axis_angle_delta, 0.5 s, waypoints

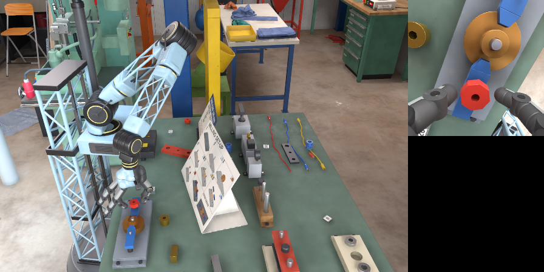R 300 -363 96, -4 -3 -100, -85 -52 5, 49, tips 0 -37 176, 30 116 165, 0 35 179, -30 124 157. Base. Camera 765 -1430 1103, -13 84 -53, 99 14 -2

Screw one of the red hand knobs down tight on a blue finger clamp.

position: -0.1 0.0 0.0; rotation: -0.01 0.00 1.00 52.0; gripper: 4.9; thumb: 0.0 -0.1 0.0; index: 0.0 0.6 -0.5; middle: 0.0 0.1 0.0; ring: 0.0 -0.1 0.1
base: 0.0 0.0 0.0
